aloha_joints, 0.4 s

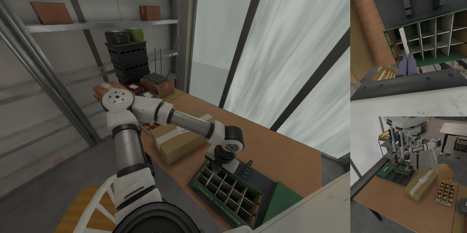R joints -10 106 91 139 80 77 -64, 401 -275 152, 0 0 -100, -89 -45 0, 2. Torso joints 619. Base. Head -21 41. Camera 249 -29 669, 70 -26 -66, -35 -94 0
[-0.179, 1.849, 1.589, 2.424, 1.399, 1.350, -1.121, 0.02, 0.619, 0.000, 0.000, 0.000, -0.359, 0.722]

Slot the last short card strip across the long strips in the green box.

[-0.143, 1.794, 1.741, 2.424, 1.550, 1.290, -1.157, 0.00, 0.619, 0.000, 0.000, 0.000, -0.356, 0.722]
